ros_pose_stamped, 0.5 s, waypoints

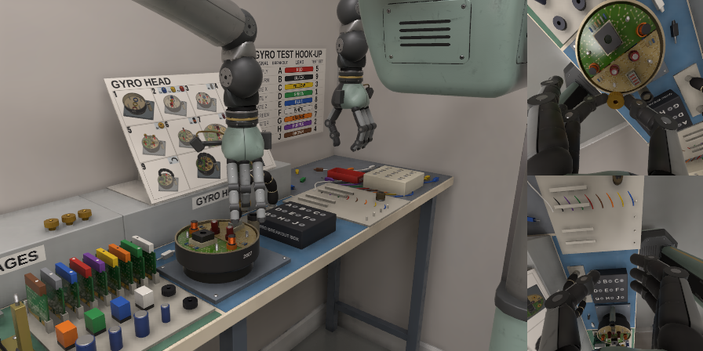R 377 -321 203, 0 0 -100, -100 4 0, 44, tips 0 -32 145, 23 30 147, 0 30 147, -23 30 147. L 390 62 148, 0 -1 -100, 73 -69 0, 20, tips 0 21 144, 23 -80 144, 0 -17 146, -23 -82 144. Base. Camera -134 651 427, 60 -75 -28, -78 -63 0
right_pose: {position: {x: 0.3774, y: -0.3214, z: 0.2029}, orientation: {x: 0.694, y: -0.720, z: 0.000, w: 0.003}}
right_gripper: {position: 0.0440}
right_thumb: {thumb_x: 0.0000, thumb_y: -0.0318, thumb_z: 0.1451}
right_index: {index_x: 0.0230, index_y: 0.0301, index_z: 0.1466}
right_middle: {middle_x: 0.0000, middle_y: 0.0298, middle_z: 0.1468}
right_ring: {ring_x: -0.0230, ring_y: 0.0302, ring_z: 0.1466}
left_pose: {position: {x: 0.3899, y: 0.0619, z: 0.1482}, orientation: {x: 0.918, y: 0.396, z: -0.003, w: 0.002}}
left_gripper: {position: 0.0198}
left_thumb: {thumb_x: 0.0000, thumb_y: 0.0206, thumb_z: 0.1444}
left_index: {index_x: 0.0230, index_y: -0.0803, index_z: 0.1444}
left_middle: {middle_x: 0.0000, middle_y: -0.0169, middle_z: 0.1462}
left_ring: {ring_x: -0.0230, ring_y: -0.0817, ring_z: 0.1438}
base: {forward: 0.0000, left: 0.0000, turn_left: 0.000}

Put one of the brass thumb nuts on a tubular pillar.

right_pose: {position: {x: 0.3776, y: -0.3207, z: 0.2029}, orientation: {x: 0.694, y: -0.720, z: 0.000, w: 0.004}}
right_gripper: {position: 0.0436}
right_thumb: {thumb_x: 0.0000, thumb_y: -0.0317, thumb_z: 0.1452}
right_index: {index_x: 0.0230, index_y: 0.0305, index_z: 0.1469}
right_middle: {middle_x: 0.0000, middle_y: 0.0302, middle_z: 0.1470}
right_ring: {ring_x: -0.0230, ring_y: 0.0306, ring_z: 0.1468}
left_pose: {position: {x: 0.3844, y: 0.0594, z: 0.1147}, orientation: {x: 0.919, y: 0.395, z: -0.006, w: 0.003}}
left_gripper: {position: 0.0054}
left_thumb: {thumb_x: 0.0000, thumb_y: 0.0120, thumb_z: 0.1416}
left_index: {index_x: 0.0230, index_y: -0.0800, index_z: 0.1445}
left_middle: {middle_x: 0.0000, middle_y: -0.0041, middle_z: 0.1413}
left_ring: {ring_x: -0.0230, ring_y: -0.0813, ring_z: 0.1440}
base: {forward: -0.0001, left: -0.0003, turn_left: 0.000}
